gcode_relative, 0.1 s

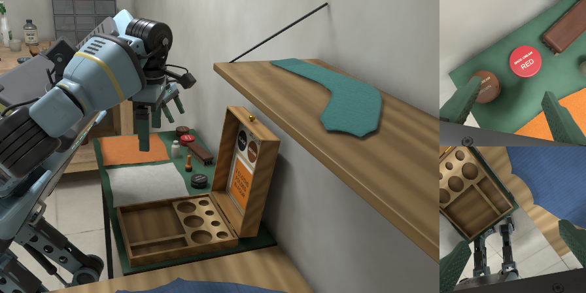R 432 -249 399, 0 0 -100, 0 -100 0, 110. L 363 552 113, 45 -4 -89, -35 -93 -14, 76. Base. Camera 621 -1094 799, -4 90 -44, 100 7 6

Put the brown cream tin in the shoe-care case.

T2 G91 G1 X2.0 Y11.7 Z-8.1 A-1.9 B-0.6 C3.3 S76.0
